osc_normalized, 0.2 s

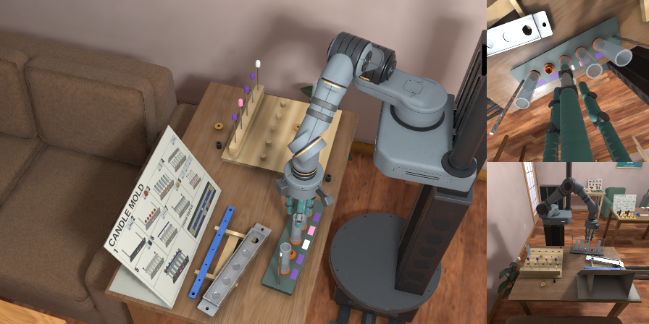R 329 340 154, 0 1 -100, 16 -99 -1, 39. Base. Camera 241 1234 1498, 16 -60 -78, -97 -25 -1

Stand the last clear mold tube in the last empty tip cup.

[0.065, -0.186, 0.126, -0.009, -0.002, 0.014, 0.32, 0.000, 0.000, 0.000]
